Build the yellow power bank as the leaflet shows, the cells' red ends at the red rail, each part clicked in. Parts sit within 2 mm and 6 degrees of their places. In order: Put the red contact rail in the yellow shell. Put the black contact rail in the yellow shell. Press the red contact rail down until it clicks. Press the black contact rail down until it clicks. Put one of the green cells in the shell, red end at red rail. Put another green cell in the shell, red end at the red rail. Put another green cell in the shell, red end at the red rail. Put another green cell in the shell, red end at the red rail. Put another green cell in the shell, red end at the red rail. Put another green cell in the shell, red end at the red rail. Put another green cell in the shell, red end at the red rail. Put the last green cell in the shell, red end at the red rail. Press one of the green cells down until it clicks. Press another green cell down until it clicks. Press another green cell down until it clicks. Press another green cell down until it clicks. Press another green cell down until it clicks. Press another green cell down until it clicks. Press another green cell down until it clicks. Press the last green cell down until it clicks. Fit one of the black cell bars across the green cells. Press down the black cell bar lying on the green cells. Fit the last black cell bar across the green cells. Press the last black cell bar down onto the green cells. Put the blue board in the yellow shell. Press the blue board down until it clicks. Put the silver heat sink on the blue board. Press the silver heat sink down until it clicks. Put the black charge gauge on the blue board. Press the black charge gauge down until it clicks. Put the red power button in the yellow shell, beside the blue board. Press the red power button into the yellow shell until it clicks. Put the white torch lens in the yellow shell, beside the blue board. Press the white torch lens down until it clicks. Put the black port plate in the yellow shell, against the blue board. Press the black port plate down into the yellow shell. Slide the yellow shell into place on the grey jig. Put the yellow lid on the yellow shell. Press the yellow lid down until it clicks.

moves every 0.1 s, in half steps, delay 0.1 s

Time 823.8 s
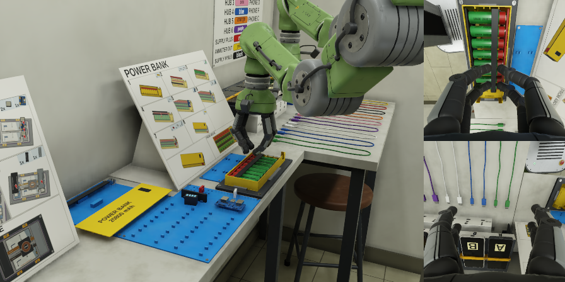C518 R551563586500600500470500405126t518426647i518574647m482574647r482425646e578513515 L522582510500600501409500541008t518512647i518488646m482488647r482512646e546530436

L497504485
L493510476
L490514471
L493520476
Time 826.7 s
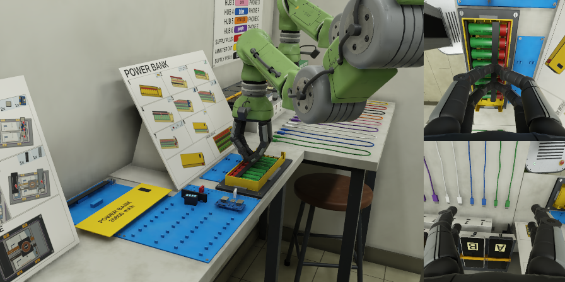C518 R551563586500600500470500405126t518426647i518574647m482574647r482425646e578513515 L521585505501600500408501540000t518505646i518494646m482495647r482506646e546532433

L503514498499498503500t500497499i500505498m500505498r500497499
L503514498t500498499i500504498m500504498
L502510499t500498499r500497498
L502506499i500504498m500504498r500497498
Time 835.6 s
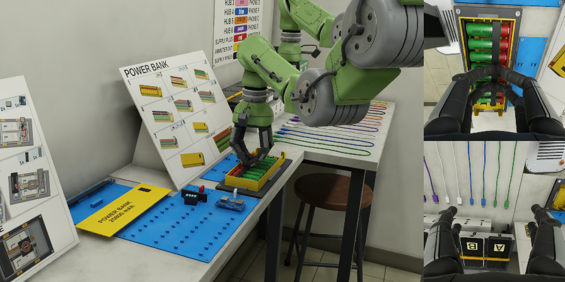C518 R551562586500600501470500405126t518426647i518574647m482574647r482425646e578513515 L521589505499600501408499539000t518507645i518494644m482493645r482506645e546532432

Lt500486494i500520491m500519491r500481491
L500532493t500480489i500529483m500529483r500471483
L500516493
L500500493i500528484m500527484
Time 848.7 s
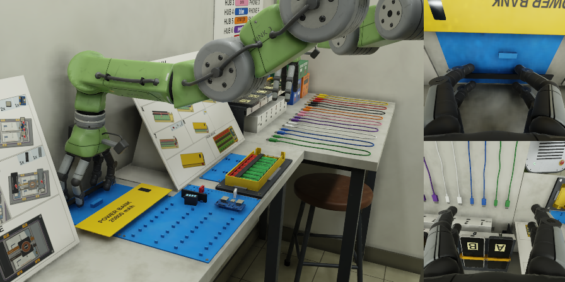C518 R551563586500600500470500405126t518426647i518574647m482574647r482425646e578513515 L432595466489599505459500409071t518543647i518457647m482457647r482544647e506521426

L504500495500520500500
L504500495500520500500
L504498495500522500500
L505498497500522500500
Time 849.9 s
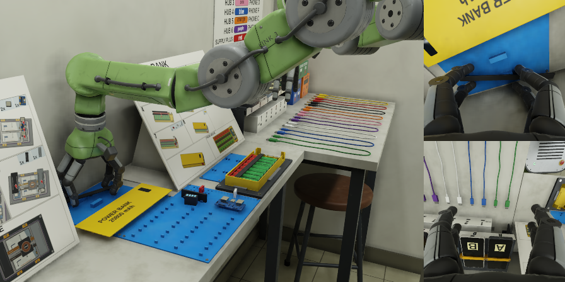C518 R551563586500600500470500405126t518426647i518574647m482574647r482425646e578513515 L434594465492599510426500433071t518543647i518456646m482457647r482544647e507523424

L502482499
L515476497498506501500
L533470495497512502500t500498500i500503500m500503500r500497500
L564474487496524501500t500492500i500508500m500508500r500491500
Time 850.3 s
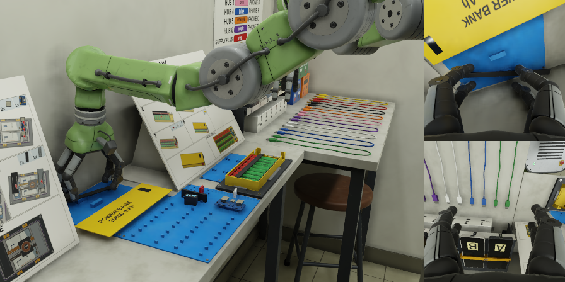C518 R551563586500600500470500405126t518426647i518574647m482574647r482425646e578513515 L435590465491599509425500434071t518543647i518456646m482457647r482543647e509523423

L590480482493534500500t500488500i500512500m500512500r500488500
L612488479491542501500t500488500i500512500m500512500r500488500
L622494479489548502500t500487500i500512500m500512500r500488500
L620500480488556501500t500487500i500512500m500513500r500488500
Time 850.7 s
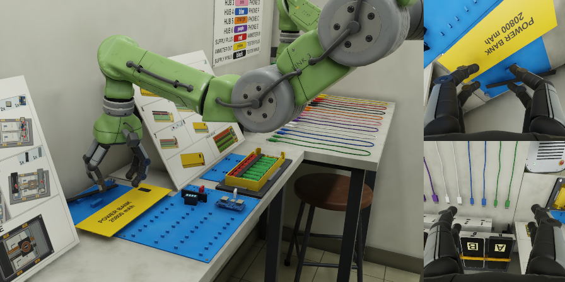C518 R551563586500600500470500405126t518426647i518574647m482574647r482425646e578513515 L452586462491599507412496453049t518532647i518467647m482467647r482532647e523532418

L602502486487562499500t500487500i500512500m500513500r500488500
L559502498486570497500t500493500i500512500m500513500r500488500
L512500511484576499500t500493500i500507500m500506500r500494500
L460500523486574497500i500505500m500505500r500495500
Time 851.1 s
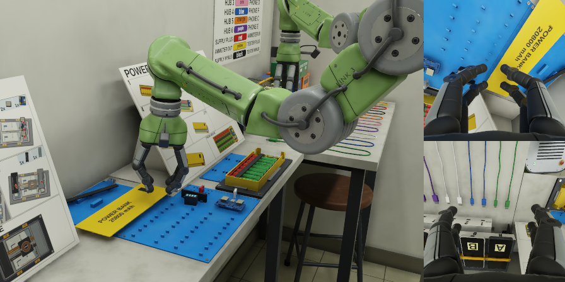C518 R551563586500600500470500405126t518426647i518574647m482574647r482425646e578513515 L472586459492600502400492497020t518517647i518481647m482482647r482518647e538536413

L419500531488564496500t500496499i500503499m500505499r500496499
L400500535491556497500t500494497i500509497m500511496r500490497
L395498534492550498500t500500499i500502500m500501500r500499500
L406496529494542499500t500502501
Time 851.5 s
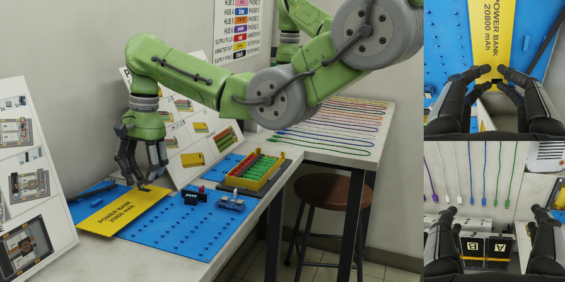C518 R551563586500600500470500405126t518426647i518574647m482574647r482425646e578513515 L458586466494600496411497545007t518511646i518488646m482490646r482511646e524529423

L421496523496534501500
L450498515498522501500
L474496508499512503500m500499500
L491498501
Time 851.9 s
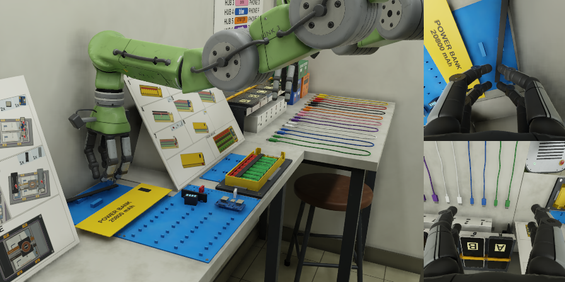C518 R551563586500600500470500405126t518426647i518574647m482574647r482425646e578513515 L441586471495600493425501566009t518513647i518488646m482488647r482512647e508517432

hold
L501498497
hold
hold
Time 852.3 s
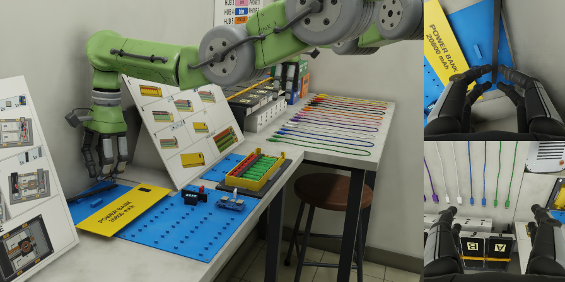C518 R551563586500600500470500405126t518426647i518574647m482574647r482425646e578513515 L439586472493600493426500568009t518513647i518488646m482488647r482512647e507516433

hold
L502508499502500499500
L501518497502502499500
L501528497
L502534496500502500500
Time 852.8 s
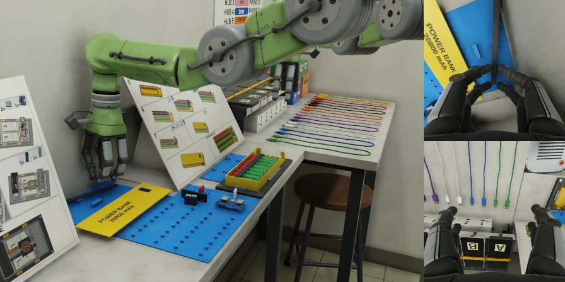C518 R551563586500600500470500405126t518426647i518574647m482574647r482425646e578513515 L439588472494600493427500568009t518513647i518488646m482488647r482512647e507516433

L502526496
L502514499
L502506499
hold
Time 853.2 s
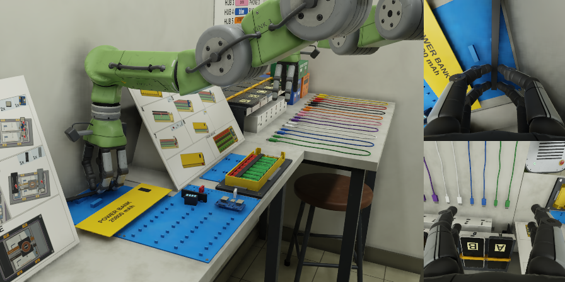C518 R551563586500600500470500405126t518426647i518574647m482574647r482425646e578513515 L439594472494600493427500569009t518513647i518488646m482488647r482512647e506516433

hold
Lt500496500i500502500m500503500r500497500
Lt500494500i500505500m500505500r500495500
Lt500494500m500505500r500495500
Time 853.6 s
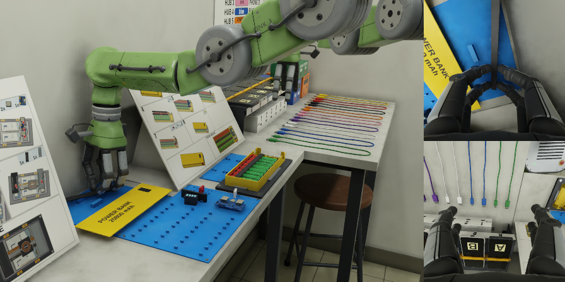C518 R551563586500600500470500405126t518426647i518574647m482574647r482425646e578513515 L439594472494600493427500569008t518512647i518488646m482488647r482512647e506516433

Lt500500499i500505500m500501500r500500499
Lt500498499i500503499m500503499r500498499
Lt500494497i500507496m500507496r500493497
Lt500490496i500512494m500512494r500488495
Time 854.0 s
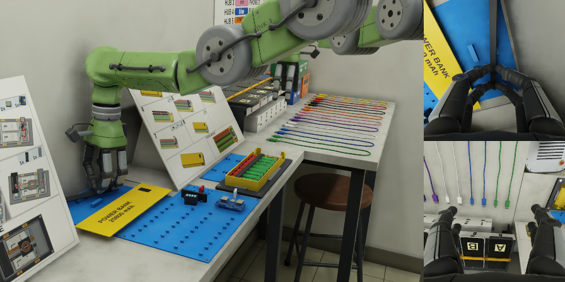C518 R551563586500600500470500405126t518426647i518574647m482574647r482425646e578513515 L439594472494600493427500569002t518509647i518491647m482491647r482509646e506516433

Lt500490496i500514493m500514494r500487495
Li500515492m500515493
Lt500493497i500515493m500516493r500490496
hold
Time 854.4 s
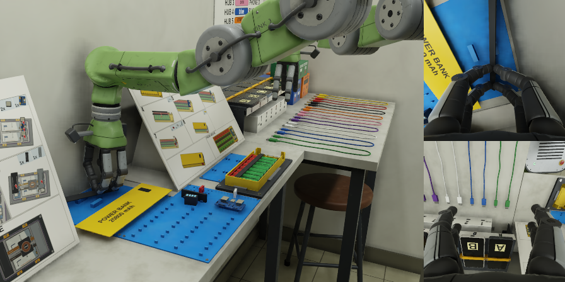C518 R551563586500600500470500405126t518426647i518574647m482574647r482425646e578513515 L439594472494600493427500569000t518505646i518490647m482490647r482505645e506516433

hold
Lt500497499i500508497m500508497r500496499
Lt500501500i500500499m500500499r500499500
Li500499500m500499500r500501500
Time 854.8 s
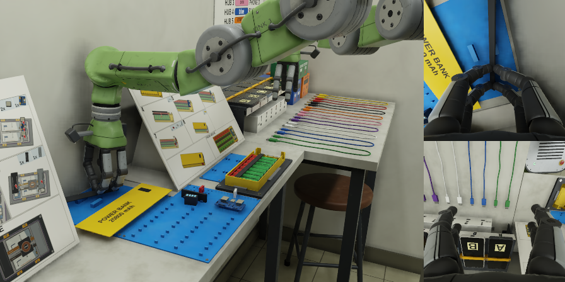C518 R551563586500600500470500405126t518426647i518574647m482574647r482425646e578513515 L439594472494600494427500569000t518505645i518490647m482490647r482506645e506516433

Lt500502500i500498500m500498500r500501500
Lt500502500i500498500m500497500r500502500
Lt500503500i500497500m500496500r500503500
Li500497500
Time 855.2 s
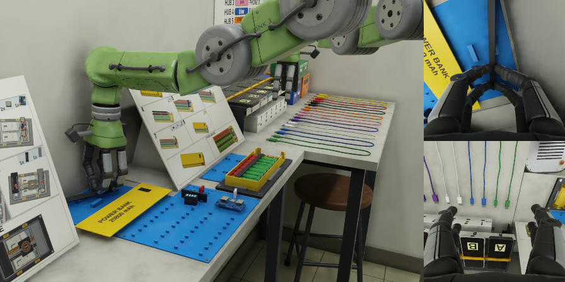C518 R551563586500600500470500405126t518426647i518574647m482574647r482425646e578513515 L439594472494600493427500569003t518508646i518488647m482489647r482508646e506516433

Lt500501500m500499500r500502499
Li500500499
Lt500501500i500501500
Lt500502500m500501500r500501501
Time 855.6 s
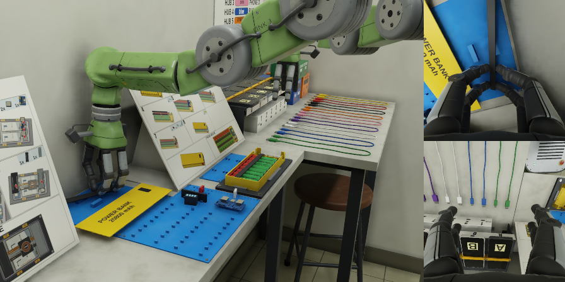C518 R551563586500600500470500405126t518426647i518574647m482574647r482425646e578513515 L439594472494600493427500569008t518509646i518486647m482486647r482510645e506516433

Li500501500
hold
hold
L505498497
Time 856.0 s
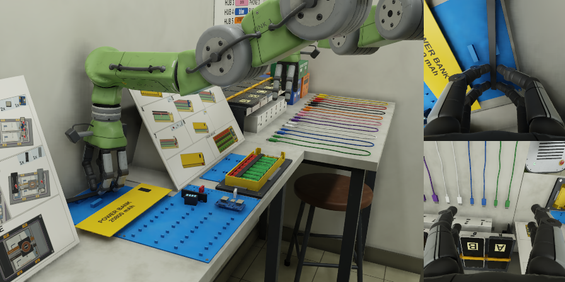C518 R551563586500600500470500405126t518426647i518574647m482574647r482425646e578513515 L439594472494600493427500569009t518511646i518486647m482487647r482511646e506516433

L508498497t500499501i500503500m500504500r500499501
Lt500497501i500506500m500506500r500497501
Lt500496501m500507500r500496501
L503498498t500495500i500506500m500501499r500501500
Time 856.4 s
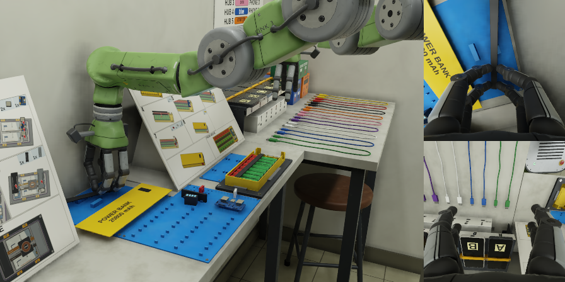C518 R551563586500600500470500405126t518426647i518574647m482574647r482425646e578513515 L440594472494600493427500569004t518510647i518490647m482489648r482511647e507517433

Lt500497499i500504498m500506497r500495498
Lt500495497i500509495m500510495r500490495
Lt500496497
Lt500495497i500510495m500510495
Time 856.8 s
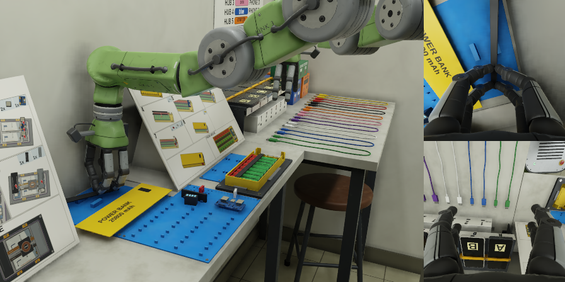C518 R551563586500600500470500405126t518426647i518574647m482574647r482425646e578513515 L440594472494600493427500569000t518508647i518491647m482492647r482509646e507517433

Lt500495497i500510495m500511495r500491496
Lt500495498i500511495m500512495r500489495
Lr500488495
hold
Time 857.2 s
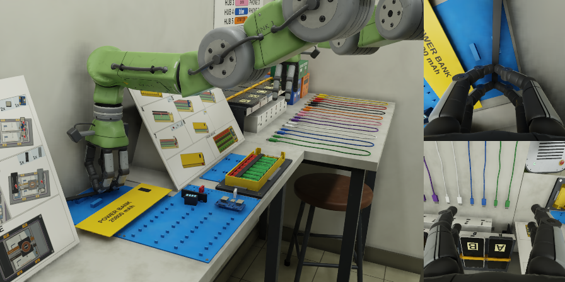C518 R551563586500600500470500405126t518426647i518574647m482574647r482425646e578513515 L440594472494600493427500569000t518506645i518493646m482493646r482509646e507517433

L503494498t500494497m500512494
L505488497r500487494
L502484496
L502484496
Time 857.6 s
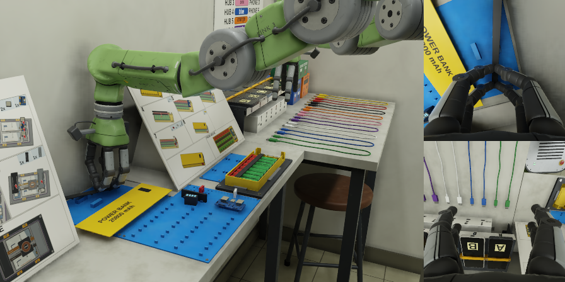C518 R551563586500600500470500405126t518426647i518574647m482574647r482425646e578513515 L441592472494600493427500569000t518506645i518493646m482493646r482509646e508518432

L508472494500498500500
L522460492
L549460483502496499500
L577466474502492499500
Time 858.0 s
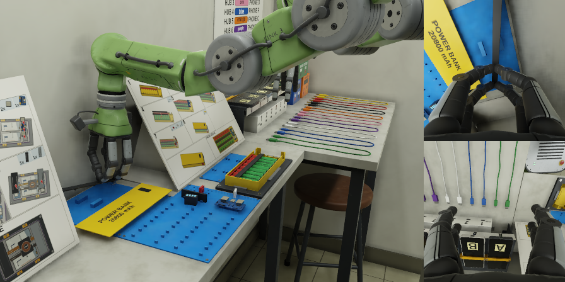C518 R551563586500600500470500405126t518426647i518574647m482574647r482425646e578513515 L444586471494600494426499568000t518506645i518493646m482493646r482509646e510519431

L604478465502490499500
L619488462502488496500
L630496466502486496500
L629498479502486496500
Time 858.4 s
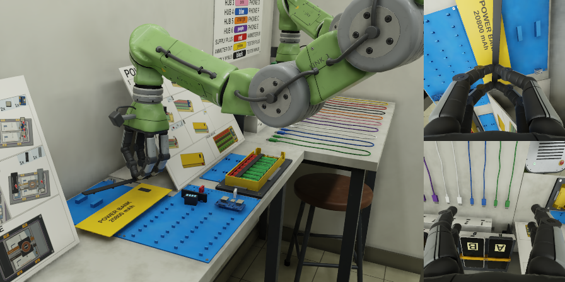C518 R551563586500600500470500405126t518426647i518574647m482574647r482425646e578513515 L463582465494600496422498563000t518506645i518493646m482493646r482509646e528529421

L626500500501486494500
L621500524501486494500
L610502550502488496500
L598504571502490496500
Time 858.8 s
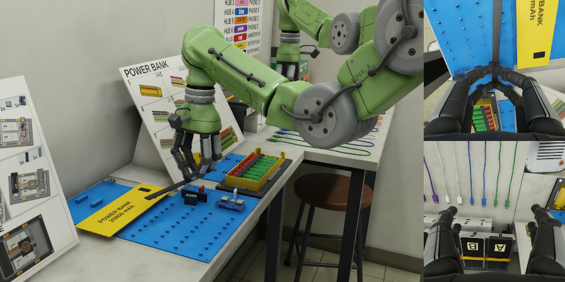C518 R551563586500600500470500405126t518426647i518574647m482574647r482425646e578513515 L492581466496600497415498553000t518506645i518493646m482493646r482509646e544534412

L588504585502490496500
L582504594502490496500
L578504599503492498500
L576504600503492498500
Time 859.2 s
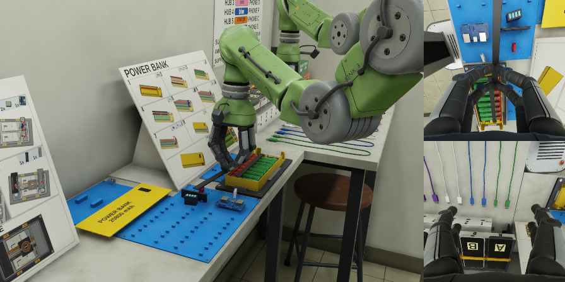C518 R551563586500600500470500405126t518426647i518574647m482574647r482425646e578513515 L510582485497600498412499547000t518506645i518493646m482493646r482509646e547535418

L575502601503492498500
L573502598503492498500
L566502588503492498500
L555500573503492498500
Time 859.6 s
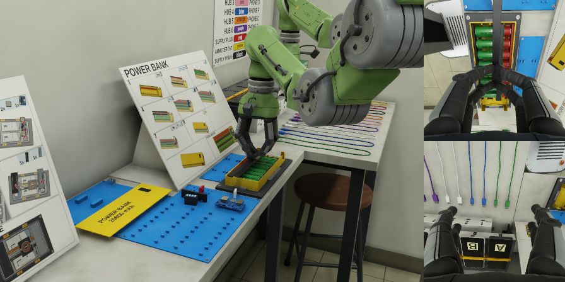C518 R551563586500600500470500405126t518426647i518574647m482574647r482425646e578513515 L525584506498600498409499542000t518506645i518493646m482493646r482509646e547532432

L538500549
L523500526504498499500
hold
hold
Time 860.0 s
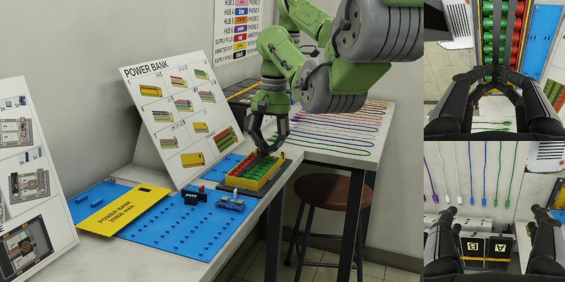C518 R551563586500600500470500405126t518426647i518574647m482574647r482425646e578513515 L532584516499600499408499539000t518506645i518493646m482493646r482509646e549530440

L502498499
hold
hold
hold
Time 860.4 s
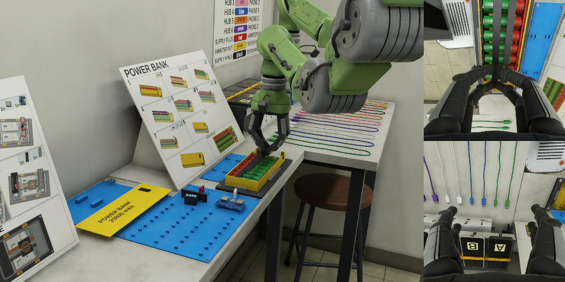C518 R551563586500600500470500405126t518426647i518574647m482574647r482425646e578513515 L532584516499600500408499539000t518506645i518493646m482493646r482509646e549530441

hold
hold
L502504496
L502512496502500499500
L502514496
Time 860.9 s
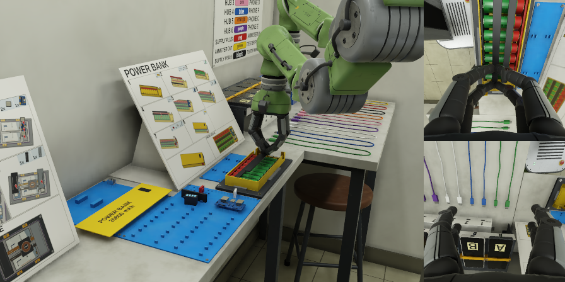C518 R551563586500600500470500405126t518426647i518574647m482574647r482425646e578513515 L532584516499600500408499539000t518506645i518493646m482493646r482509646e549530440

L501514497502500499500
L502512499
L502510499
L501506497
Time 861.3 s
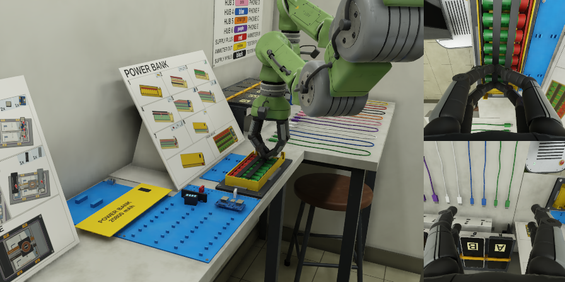C518 R551563586500600500470500405126t518426647i518574647m482574647r482425646e578513515 L532587516500600501408500539000t518506645i518493646m482493646r482509646e549531440

hold
hold
L500500493t500492496i500514493m500515492r500484492
L499500491t500485492i500523487m500525486r500475486
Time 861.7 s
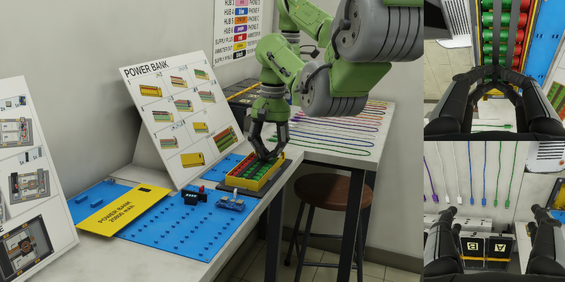C518 R551563586500600500470500405126t518426647i518574647m482574647r482425646e578513515 L532588516500600501408500539000t518506645i518493646m482493646r482509646e549531440

L500504493t500481490i500528483m500529482r500470482
L501510497t500481489i500528482m500529481r500469481
L501520497
L501528497
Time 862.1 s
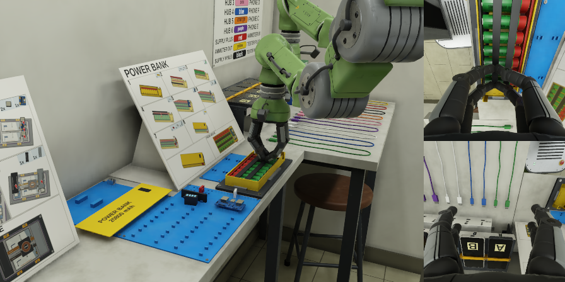C518 R551563586500600500470500405126t518426647i518574647m482574647r482425646e578513515 L532589515500600501408499539000t518506645i518493645m482494646r482509646e549531439

L502528496m500530481
L501528494499500498500
hold
hold
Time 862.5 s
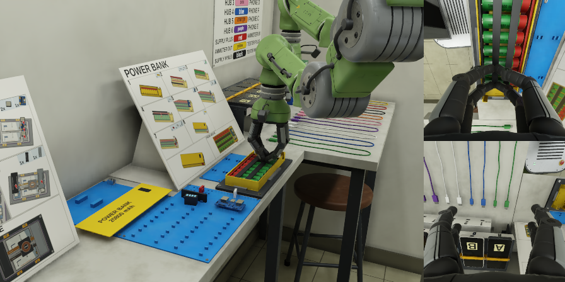C518 R551562586500600501470500405126t518426647i518574647m482574647r482425646e578513515 L532589515500600502408499539000t519506645i518493645m482494646r482509646e549531439

L501514494
L501502494i500528483m500529482r500470482
L501498497t500487493i500521488m500522487r500477487
Lt500497498i500507497m500507496r500491496
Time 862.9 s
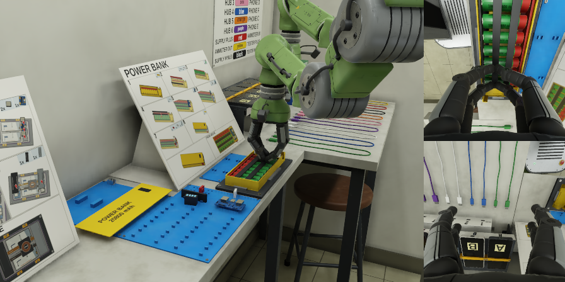C518 R551563586500600500470500405126t518426647i518574647m482574647r482425646e578513515 L532589515500600502408499539000t518506645i518493645m482494646r482509646e549531439

Lt500505501i500496501m500496500r500502500
L502498496t500506501i500494501m500494500r500504500
Lm500493501
Lt500502501i500497501m500496501
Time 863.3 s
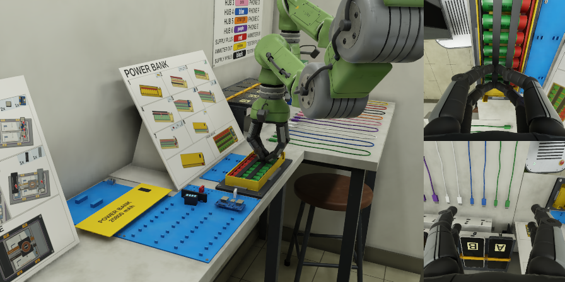C518 R551563586500600500470500405126t518426647i518574647m482574647r482425646e578513515 L532589515500600501408500539003t518510646i518491646m482491646r482510646e549531439

L500494500r500501500
L501490497t500498500i500503500m500502500r500498500
L499492491t500495500i500506500m500505500r500496500
L497498485t500495500r500496500
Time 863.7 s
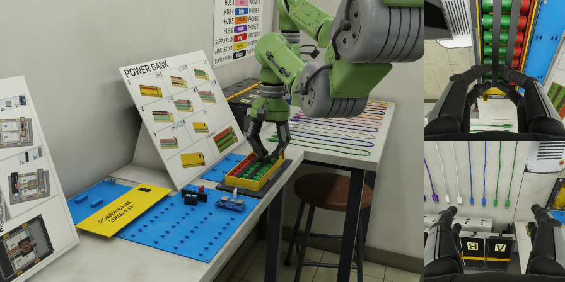C518 R551563586500600500470500405126t518426647i518574647m482574647r482425646e578513515 L532588515500600501408500539007t518511647i518488647m482488647r482512646e549531439

L488498472t500495500i500506500m500505500r500496500
L482498459498500501500t500496500m500505500r500496500
L480500450r500496500
L482500452t500495498i500508497m500506498r500495498
